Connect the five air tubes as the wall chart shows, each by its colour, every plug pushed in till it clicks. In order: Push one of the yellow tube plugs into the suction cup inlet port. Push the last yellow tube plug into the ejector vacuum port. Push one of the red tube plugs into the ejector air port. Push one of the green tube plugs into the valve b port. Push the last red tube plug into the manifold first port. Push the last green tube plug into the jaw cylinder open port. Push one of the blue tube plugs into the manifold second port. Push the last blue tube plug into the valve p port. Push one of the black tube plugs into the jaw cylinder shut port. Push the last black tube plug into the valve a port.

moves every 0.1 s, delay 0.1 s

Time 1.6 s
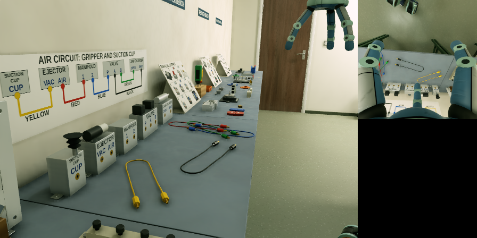C515 R593499442501600501434501425142t500418647i571541647m429541647e676420461

hold
B503500503
B512500511
B525500522
B538501532
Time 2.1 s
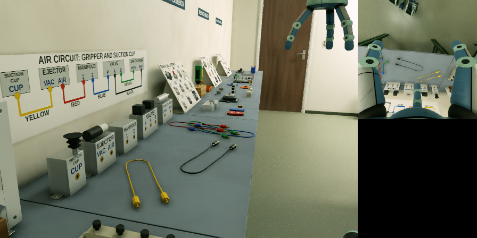C515 R592499441500600501436501423142t500418647i571541647m429541647e675420462

B548501541
B555502548
B559502552
B562503554
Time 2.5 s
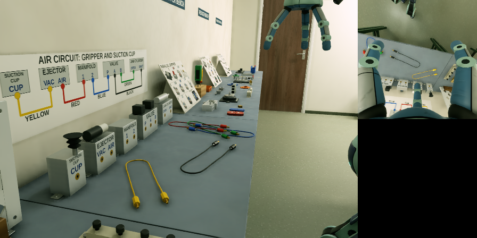C515 R577499444500600501446501416142t500418647i571541647m429541647e658420474

B563503555
B561503554
B555502549
B548502543
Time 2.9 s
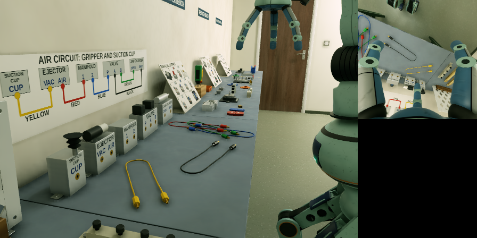C515 R558499444500600501461501408142t500418647i571541647m429541647e634420487

B539501535
B530501526
B517500515
hold
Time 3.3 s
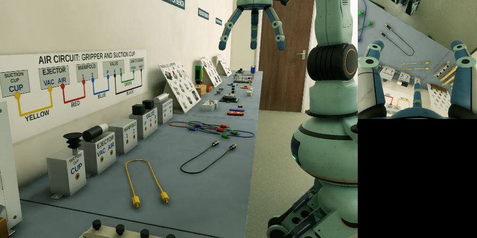C515 R546499442501600501471501404142t500418647i571541647m429541647e615420494

hold
hold
hold
hold
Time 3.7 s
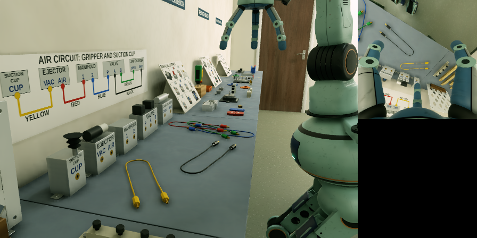C515 R547499442500600501470501404142t500418647i571541647m429541647e615420494

hold
hold
hold
hold
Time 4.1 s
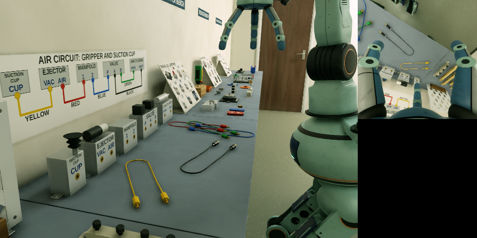C515 R547499442500600501470501404142t500418647i571541647m429541647e615420494

R498500500500502500500t500508500i493496500m507496500
R496501499499505499500t500512500i490494500m510494500
R490502496498511497500t500511500i491495500m509495500
R482504494498519495500t500508499i491495499m509495499
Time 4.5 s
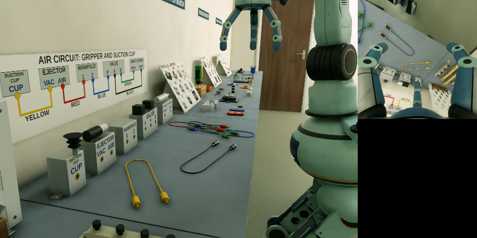C515 R545499441502600499462500407125t500430647i561535647m439535647e613420492

R473507491497529492500t500506500i491495500m509495500
R466508488496536490500t500505500i491495500m509495500
R462508487495539489500t500506500i490494500m510494500
R460509487495541488500t500507500i490494500m510494500
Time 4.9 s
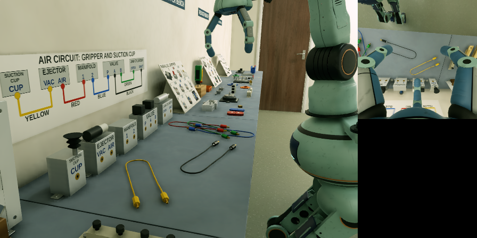C515 R534502437513599492427504432106t500436647i552530647m448530647e602422486

R461509488495540488500t500508500i490494500m510494500
R461509488495539488500t500508500i490494500m510494500
R461509487496537487500t500508500i490494500m510494500
R461509487496536485500t500508500i489494500m510494500
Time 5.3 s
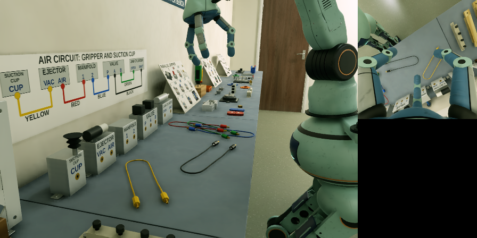C515 R517506431521594475403518485080t500446647i539523647m461523647e585429480

R461509487495535485500t500508500i489494500m511494500
R461510487495534485500t500512500i489494500m511494500
R461509487495533484500t500512500i490494500m511494500
R462509487494531483500t500512500i495497500m505497500
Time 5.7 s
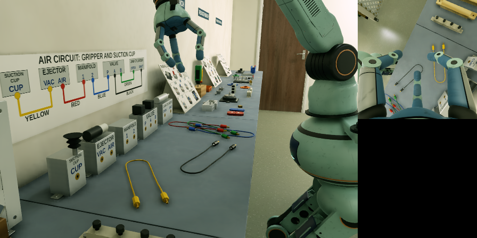C515 R500510425525587457415541533052t500459647i526515647m473515647e568439477

R461510486494530482500t500512500i496498500m504498500
R462509486494528482500t500507500i498499499m502499499
R463509487494526483500t500506498i489494496m511494496
R466508488493524484500t500505500i499499500m501499500
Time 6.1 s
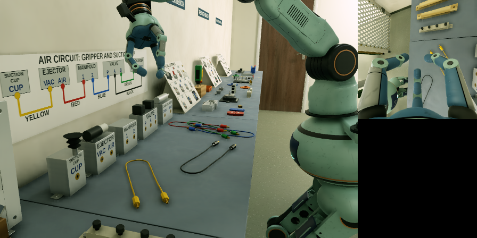C515 R481514418525574438456566561032t500472646i519511646m481511646e550458476

R472507490494519486500t500506498i494496497m506496497
R479505492495513490500t500502501i504502502m496502502
R488503495497507495500
R494501497498504498500
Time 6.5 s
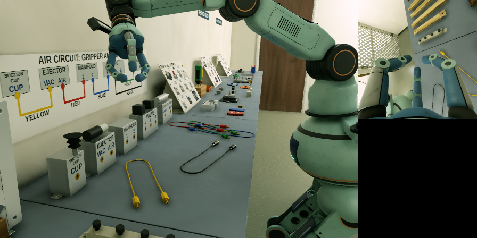C515 R472516414522567429479575563027t500476646i518510646m482510646e544468476

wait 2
R500500500500500500500
hold
R500501500
R500503500
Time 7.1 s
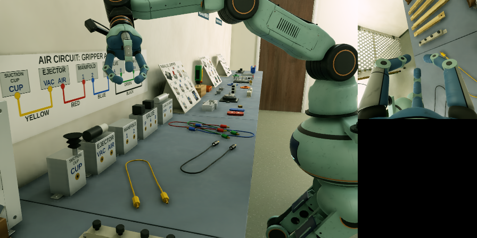C515 R471516414521566428482576563031t500476647i520512647m480512647e543470476

R500508500e500510500
R500513500e501518499
R501517499e501525499
R501518499e501525499
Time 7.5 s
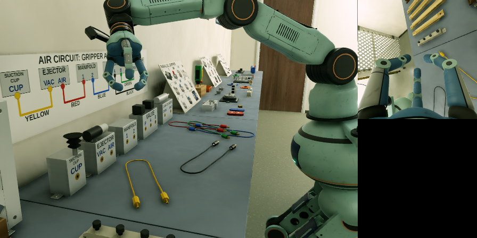C515 R471521414521566428482575563031t500476647i520512647m480512647e543476475

R500523500e500526500
R500524501e500524500
R500522501e500524500
R500521500e500525500
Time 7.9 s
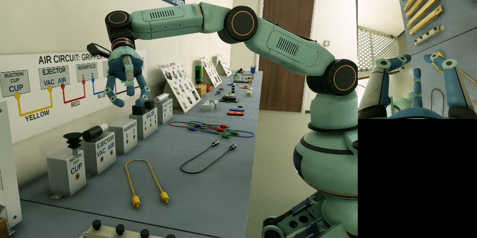C515 R471531414521566428482576563031t500476647i520512647m480512647e543485475

R499522500e500524500
R499521500e499522500
R499520500e500520500
R500519500e500519500
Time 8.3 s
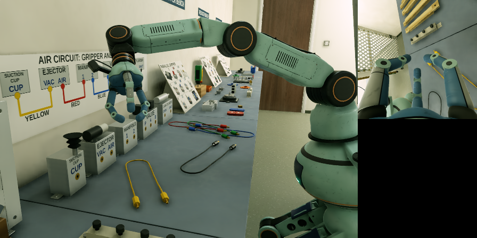C515 R471540414521566428482576563031t500476647i520512647m480512647e543495475

R500520500e500519501
R500522500e499520501
R499523500e499521501
R499522500e499520501
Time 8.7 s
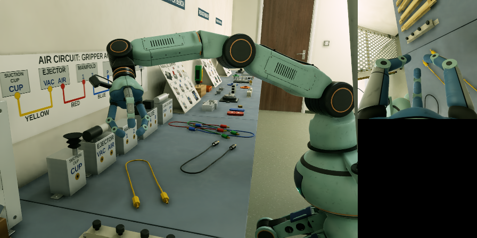C515 R471550414521566428482576563031t500476647i520512647m480512647e543504475

R500521500e499518501
R500520500e499517502
R500520500e499517502
R500522500e499518502
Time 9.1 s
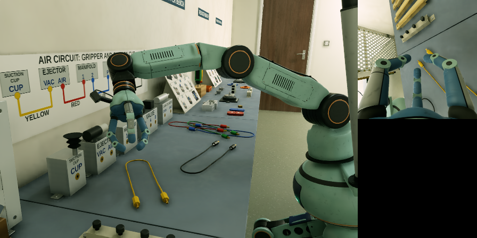C515 R470559414521566428482576563031t500476647i520512647m480512647e542512476

R499522500e499517502
R500520500e499516502
R500520500e499515502
R500520500e499514502
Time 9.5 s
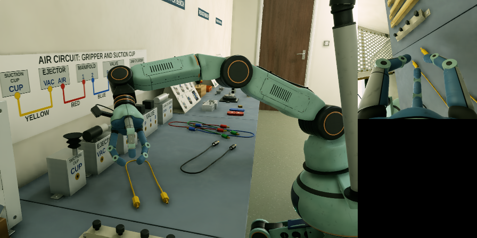C515 R470568414521566427482576563031t500476647i520512647m480512647e542520477

R500516500e500512502
R501515500e500511502
R501514500e500511502
R501511500e500510502
